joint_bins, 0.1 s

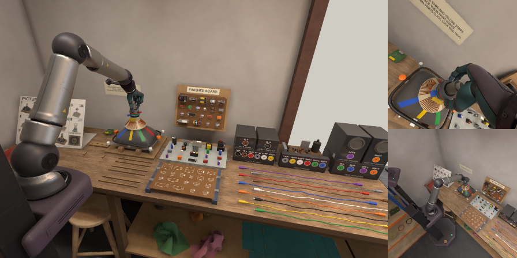R joints 7 37 7 80 -2 28 -3, 689 1 251, -3 0 -100, 100 4 -3, 49, tips 11 12 124, 24 76 125, 7 75 124, -10 43 56, -22 42 51. Torso joints 683. Base. Camera -336 -544 708, 87 16 -46, 20 -98 3

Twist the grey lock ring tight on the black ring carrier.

128 126 128 126 128 132 128 162 129 130 129 128 128 128 128 128 128 128 127 129 128 127 130 128 128 128 128
